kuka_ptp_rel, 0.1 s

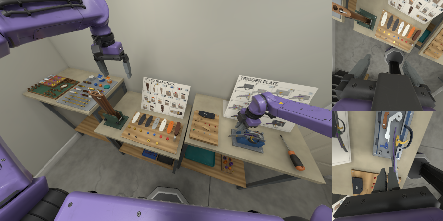R joints 129 60 33 100 83 79 86, 496 -376 980, 0 0 -100, -99 -15 0, 10. L joints 151 25 28 76 0 -106 52, 544 262 1257, 0 0 -100, 0 -100 0, 94. Torso joints 818. Base. Camera 126 6 1529, 64 6 -77, 9 -100 0

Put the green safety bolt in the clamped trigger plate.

R: PTP_REL {A1 -1.92, A2 -3.10, A3 1.86, A4 0.64, A5 0.66, A6 -1.29, A7 -0.15}
R: GRIP(17.9)
L: PTP_REL {A1 0.11, A2 0.00, A3 0.00, A4 0.13, A5 0.00, A6 0.02, A7 0.06}
